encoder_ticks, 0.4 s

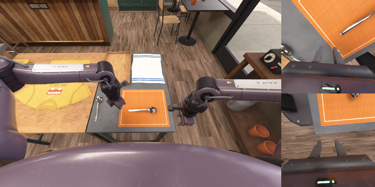R joints 100 59 -125 132 -66 -14 67, 316 -223 66, 0 0 -100, 100 1 0, 40. L joints 88 39 -108 112 -73 -8 119, 401 137 65, 0 0 -100, -68 -73 0, 29. Torso joints 748. Base. Head 0 57. Camera 125 -1 645, 54 0 -84, 0 -100 0
3183,2723,624,3545,1298,1894,2812,40,3052,2489,824,3321,1218,1952,3404,29,748,0,0,2048,2048,2699

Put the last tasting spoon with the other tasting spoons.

3181,2722,623,3543,1299,1893,2811,40,3052,2602,815,3319,1230,1952,3485,32,749,0,0,2048,2048,2699
